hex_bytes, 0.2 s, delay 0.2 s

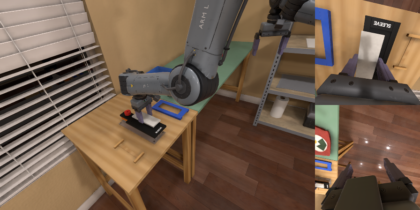R 472 278 711, 0 100 0, 97 0 -24, 94. L -123 491 590, 1 100 0, -63 0 -78, 55. Base. Camera 575, -7 58 81, 99 12 0

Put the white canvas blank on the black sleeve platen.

80080080080080080000081282081F80080080074C800800800
